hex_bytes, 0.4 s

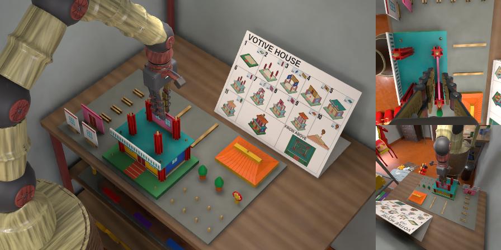R -78 1265 1188, 0 100 0, 67 0 74, 16. Base. Camera 1461, 0 75 66, 100 0 0

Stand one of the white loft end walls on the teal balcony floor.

9676F65538067ED7FFD93800800800
